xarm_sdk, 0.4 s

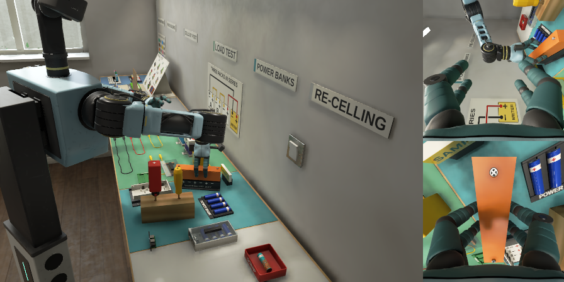R 502 -171 75, -1 0 -100, -81 -59 1, 36, tips 19 -26 130, 19 27 131, -19 26 131, -19 -26 130. L 509 49 277, -13 -99 0, 0 0 -100, 78, tips 19 47 131, 19 -47 131, -19 -47 131, -19 47 131. Base. Camera -383 -948 762, 70 58 -42, 65 -76 3
right.set_servo_cartesian([502.4, -170.9, 75.1, 179.4, 0.3, -53.7])
right.set_gripper_position(277)
right.move_thumb(18.7, -25.8, 130.4)
right.move_index(18.6, 26.8, 130.8)
right.move_middle(-18.6, 26.5, 130.9)
right.move_ring(-18.6, -26.1, 130.5)
left.set_servo_cartesian([509.5, 49.1, 276.7, -90.0, -0.2, 172.4])
left.set_gripper_position(596)
left.move_thumb(18.8, 47.2, 131.2)
left.move_index(18.6, -47.4, 131.3)
left.move_middle(-18.6, -46.7, 131.1)
left.move_ring(-18.6, 46.5, 131.3)
base.move(0.0, 0.0, 0.0)

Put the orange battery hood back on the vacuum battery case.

right.set_servo_cartesian([502.2, -171.0, 71.8, 179.4, 0.3, -53.6])
right.set_gripper_position(162)
right.move_thumb(18.7, -13.8, 127.4)
right.move_index(18.6, 7.1, 125.0)
right.move_middle(-18.6, 6.8, 125.0)
right.move_ring(-18.6, -7.1, 124.8)
left.set_servo_cartesian([509.4, 49.3, 276.7, -89.9, -0.2, 172.4])
left.set_gripper_position(598)
left.move_thumb(18.8, 47.5, 131.3)
left.move_index(18.6, -47.8, 131.2)
left.move_middle(-18.6, -46.1, 130.9)
left.move_ring(-18.6, 46.3, 131.2)
base.move(0.0, 0.1, 0.0)
